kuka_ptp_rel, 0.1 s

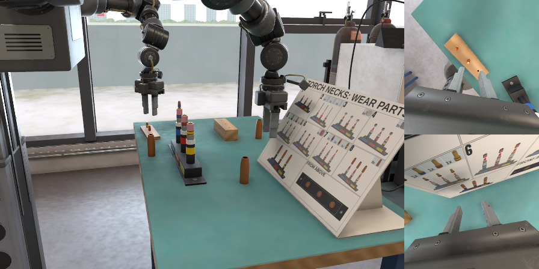R joints 95 4 -128 59 -59 22 -25, 641 -141 133, 0 0 -100, -9 -100 0, 45. L joints 91 45 -125 133 -63 -22 -144, 342 298 95, 0 0 -100, 69 -73 0, 34. Torso joints 833. Base. Camera 240 -972 414, 23 92 -31, 97 -24 1

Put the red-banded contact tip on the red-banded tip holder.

R: PTP_REL {A1 0.06, A2 -0.05, A3 -0.01, A4 -0.05, A5 -0.05, A6 0.08, A7 -0.01}
L: PTP_REL {A1 -1.27, A2 0.10, A3 0.27, A4 -1.07, A5 0.00, A6 -0.67, A7 0.58}
